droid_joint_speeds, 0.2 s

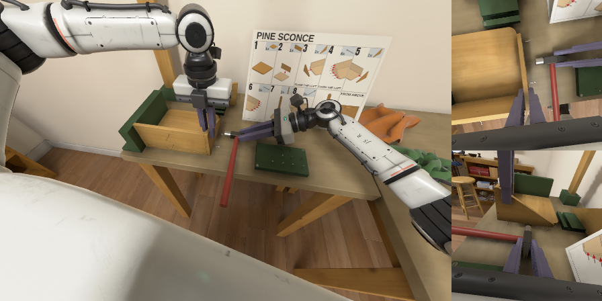R joints 62 16 -66 65 -65 63 -70, 521 97 17, -14 86 -49, 99 16 0, 20. L joints 106 45 -100 107 102 -88 71, 438 188 77, 1 -1 -100, 16 -99 1, 10. Torso joints 294. Base. Head 20 52. Camera 140 24 416, 58 21 -79, 34 -94 0

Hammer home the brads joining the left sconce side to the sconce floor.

[-0.01, 0.13, 0.07, 0.00, 0.06, 0.12, -0.10, 1.00, 0.00, -0.02, 0.00, -0.01, 0.00, 0.00, 0.01, 1.00, 0.000, 0.000, -0.002, 0.00, 0.00, 0.00]
